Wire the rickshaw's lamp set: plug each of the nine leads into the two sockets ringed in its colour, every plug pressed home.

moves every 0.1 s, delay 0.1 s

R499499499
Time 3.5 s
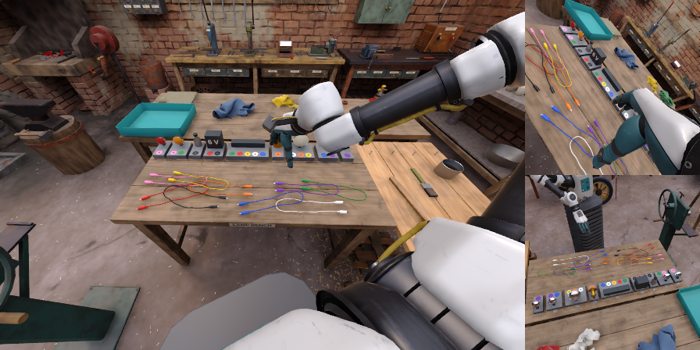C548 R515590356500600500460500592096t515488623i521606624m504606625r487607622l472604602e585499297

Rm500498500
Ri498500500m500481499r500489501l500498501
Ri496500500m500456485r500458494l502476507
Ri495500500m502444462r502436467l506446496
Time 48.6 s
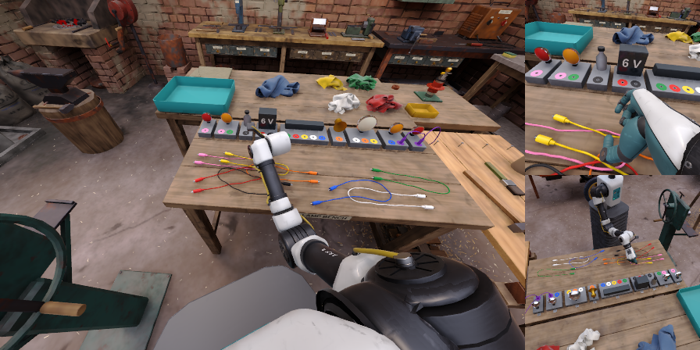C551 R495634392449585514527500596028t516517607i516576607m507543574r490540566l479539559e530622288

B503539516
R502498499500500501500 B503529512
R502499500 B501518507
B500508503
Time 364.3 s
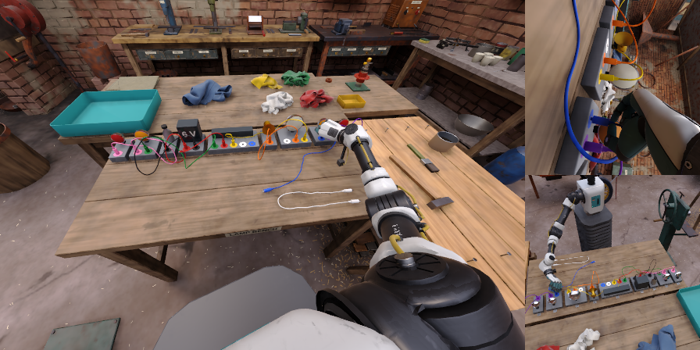C551 R578630427517549586406482528000t518536605i519554606m506544572r490540563l479539557e584598301

R498501498t501510495m500500497r500500497l500500498
R498504497i501490495m500500497r500500497l500500498
R500507497499500500500i499491495m500500497r500500497l500500498
R500511497m500500497l500501498
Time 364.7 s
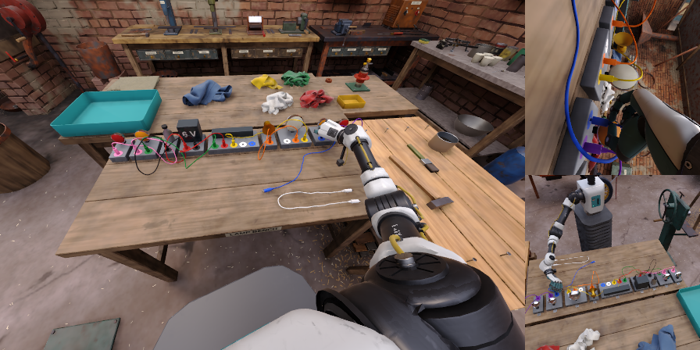C551 R578630427517548586406482528000t517537606i522554607m506544567r490540560l479539554e584598302

R499513498t502508496i499492496m500500497r500501498l500501498
R499514497t502507497i498493497m500500497r500501498
R501513497m500501498l500501498
R502513498i500492496m500501498r499501499
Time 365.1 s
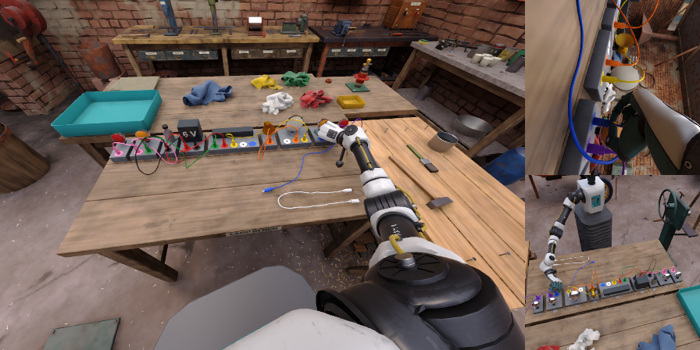C551 R578631427516548586406482528000t516537605i519555608m506544564r490541557l479540552e583598302

Ri501492496m500501499l500501499
R502512500r500502499
Rt503507497i502490496
Rt503508496i502489495
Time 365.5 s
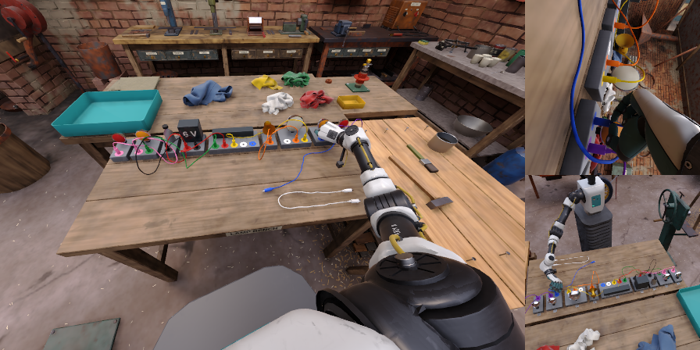C551 R578631428516548586406482528000t516538605i519556607m506545563r490542556l478541551e584598303

Rt503509496i502488495
R501511499t502507497i502491496
R501505500t501502499i501497499
R500500501t499499500i499500500
R500498500t500496500i499503500
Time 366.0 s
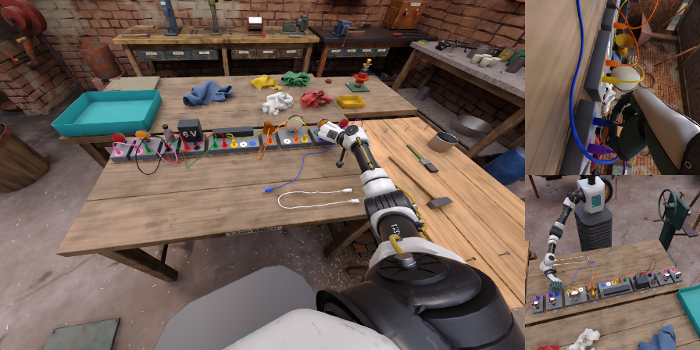C551 R578631427516549586406481528000t516538605i520556607m506545563r490543556l478541551e584598302

R499496496t500494501i499506501
R497493490t499483502i497519501m500499505r500500503l500500503
R494489484t499484502i497520500m500498507r500499504l500499503
R492489477t499487502i497513500m500499508r500498507l501498506
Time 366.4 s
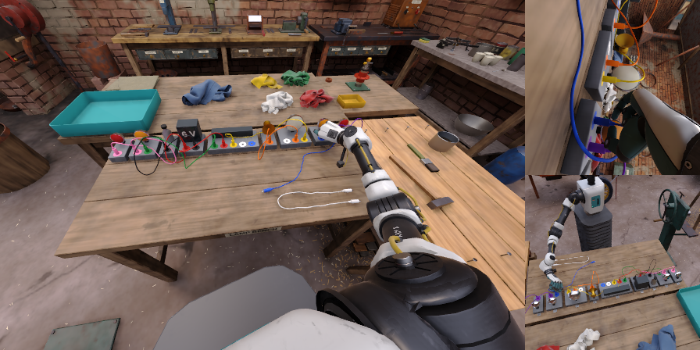C551 R577631425516549585406482528008t516531606i519564608m506545564r490542557l478541551e585599298

R491492472t500494500i499504500m500500506r499499504l500499504
R491495470m500501504r499500503l500500503
R490496470t501499499m500500503r500500502l500500502
R491495474r500500502
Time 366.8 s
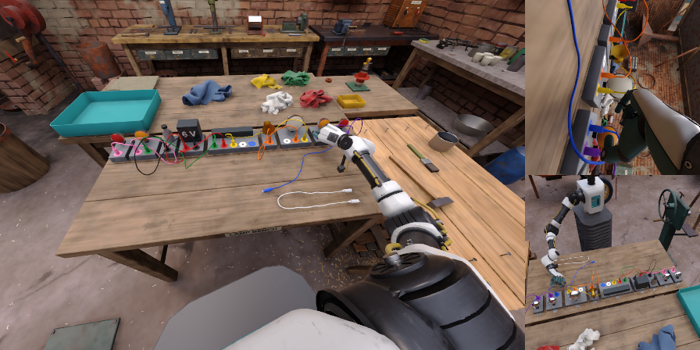C551 R574628414517549586406483528028t515518607i516576608m506544573r490541563l478540557e597599286

R492495479r500500502
R495497487r500500502l500500501
R497498494r500499501
Rr500499501
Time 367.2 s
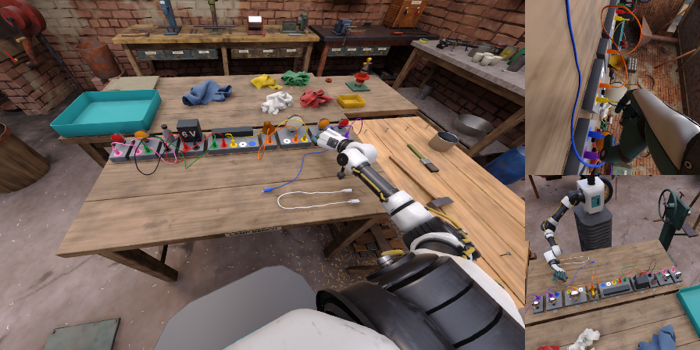C551 R572627407516549586406482528027t516518607i516576608m506543574r490541565l478540558e601597281

Rl501499501
R498496498
R497489496499500500500
R494482492496499499500
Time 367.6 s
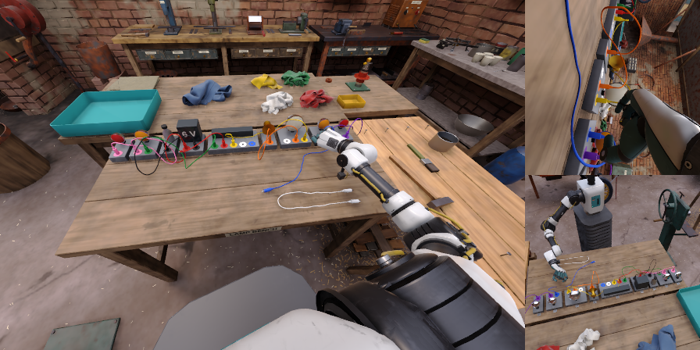C551 R572627406516549585406482528027t516518607i516576608m506543574r490540566l479539560e601597281

R487485483490499498500
R480495471484501496500
R478506458478506494500
R480514448475511492500
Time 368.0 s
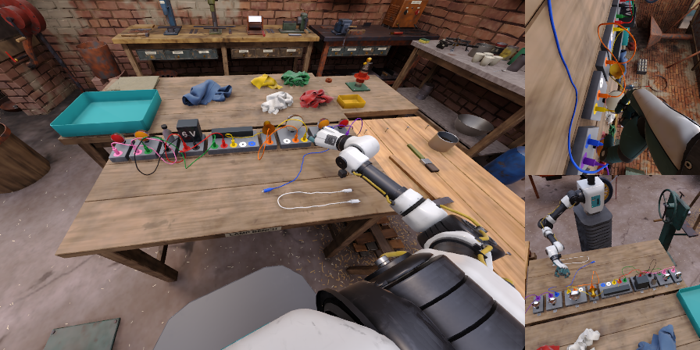C551 R566624398519562576405491531027t516518607i516576608m506543574r490540566l479539560e605592280

R488516443479519492500
R497513443485525491500
R505507446492531493500
R511502448497535495500
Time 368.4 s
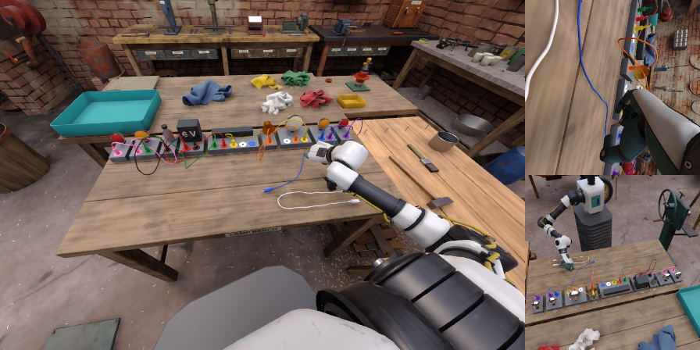C551 R564630374545575548418513556027t516517607i516576608m506543574r490540566l479539560e607593274

R514497450502536497500
R515495450505536499500
R516496449507537500500
R516497449507536501500
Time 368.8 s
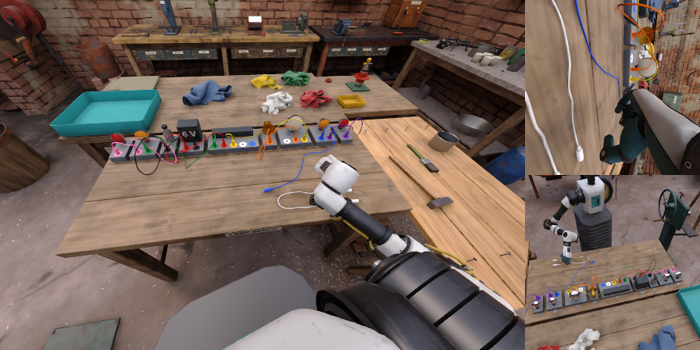C551 R571629353565572523456511589027t516517607i516576608m506543574r490540566l479539560e601606263

R513499450506533501500
R510499456505529501500
R506503463504524501500
R504505472502517500500
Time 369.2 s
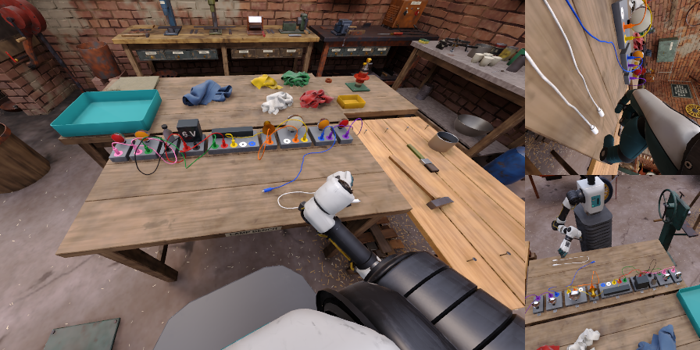C551 R577629333568573500499501600027t516517607i516576608m506543574r490540566l479539560e589619251

R501505483501510500500
R500502493500505500500
hold
hold
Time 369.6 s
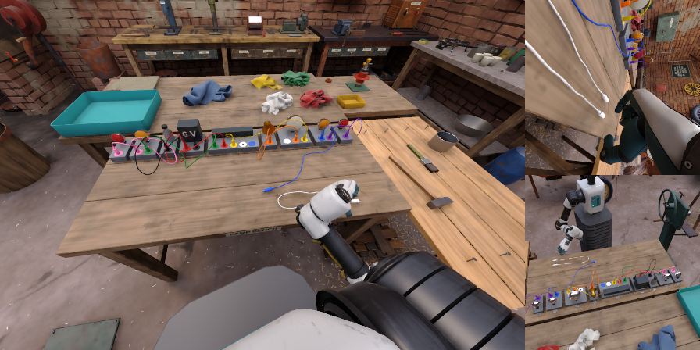C551 R578630327567574492512500599027t516517607i516576608m506543574r490540566l479539560e582623245

hold
hold
R498499500
R498500501
hold
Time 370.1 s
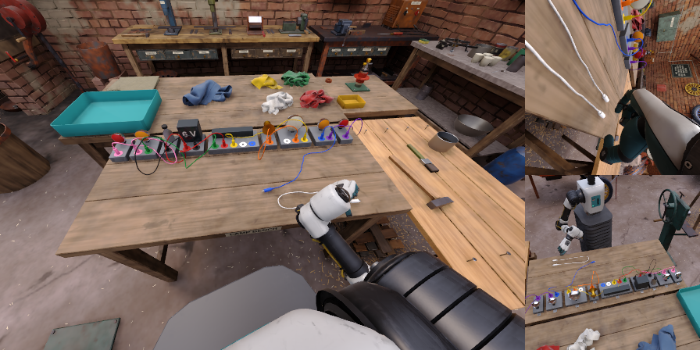C551 R578631327567574492512500599027t516517607i516576608m506543574r490540566l479539560e582623245

hold
R499499500
B499497503
B497491510
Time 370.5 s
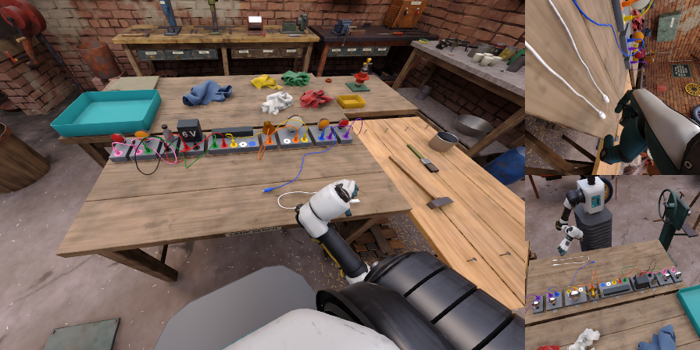C551 R578631327567573492512500599027t516517607i516576608m506543574r490540566l479539560e582623245

B494482520
B491474530
B488467537
B487462542
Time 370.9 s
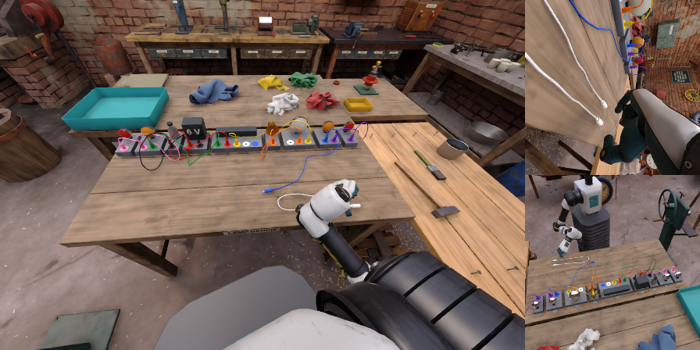C551 R578631327567573492512500599027t516517607i516576608m506543574r490540566l479539560e582623244

B487461544
B487461545
B488464541
B489469535
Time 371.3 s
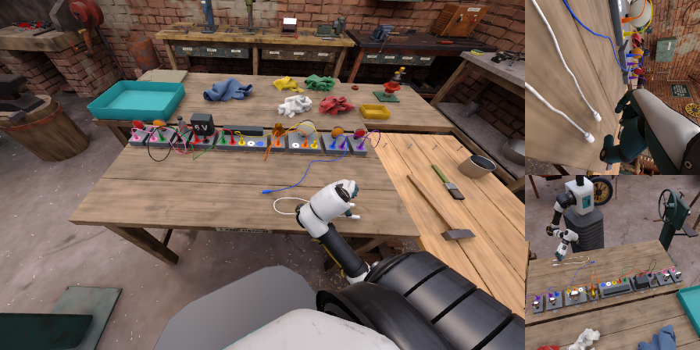C551 R577631327567574492512500599027t516517607i516576608m506543574r490540566l479539560e581623245

B492476527
B495485518
B498493508
hold
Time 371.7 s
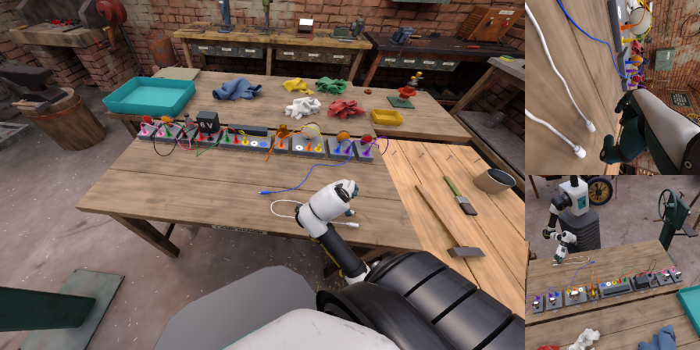C551 R577631327567574492512500599027t516517607i516576608m506543574r490540566l479539560e579624245

hold
hold
hold
hold
